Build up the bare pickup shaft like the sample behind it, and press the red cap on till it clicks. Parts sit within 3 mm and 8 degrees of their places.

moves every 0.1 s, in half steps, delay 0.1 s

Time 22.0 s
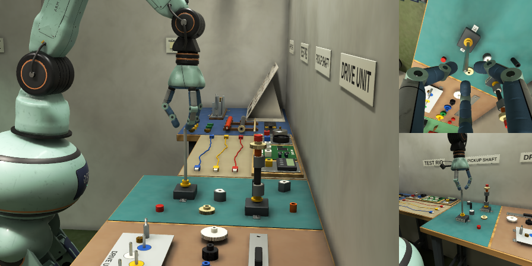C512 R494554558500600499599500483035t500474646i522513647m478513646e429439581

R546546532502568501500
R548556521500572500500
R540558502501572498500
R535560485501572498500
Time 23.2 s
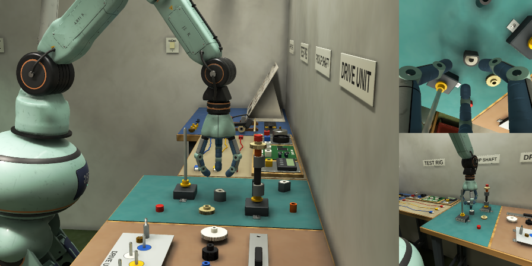C512 R515589551499600500488500401046t500469646i527516647m473515646e461461570

R504520495
hold
hold
hold
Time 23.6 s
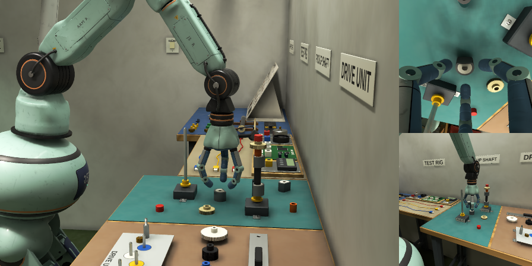C512 R516594550500600500480500402046t500469646i527516647m473515646e464465569

R496518502500498500500
R495534503500496500500t500504500i496497500m504498500
R496532502
R500518500t500504500i496497500m504498500
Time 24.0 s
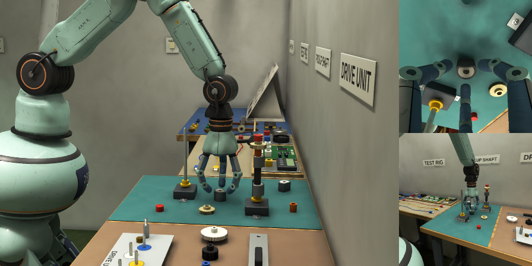C512 R516599550500600500482500402041t500471646i524514647m475514647e466467568

Rt500504500i495498500m504498500
Rt500504500i495498500m504498500
Rt500504500i495498500m504498500
R500500500t500504501i495497500m504497500
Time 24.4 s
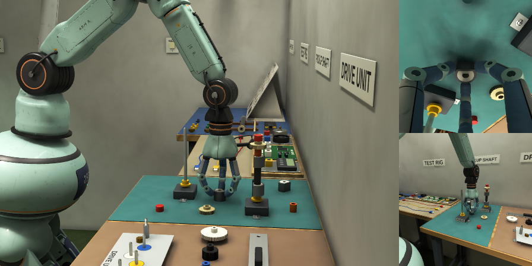C512 R516600550500600500482500402033t500476646i521512647m479512647e466468568

Rt500499500i499499499m501499499
Rt500503498i494497497m505497497
R500500500t500507496i490494494m510495495
R500490500t500510496i487493494m513493494
